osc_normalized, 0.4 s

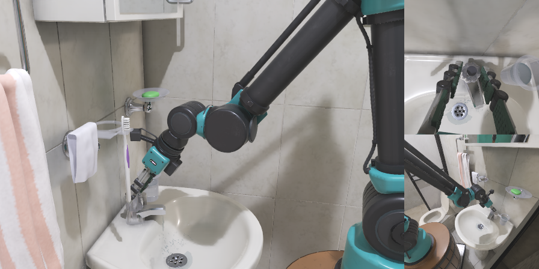R 697 277 854, 47 32 -82, 57 -82 0, 35. Camera -57 587 1288, 78 -53 -33, -56 -83 1

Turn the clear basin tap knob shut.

[-0.004, 0.007, 0.000, -0.001, 0.000, -0.382, 0.55]
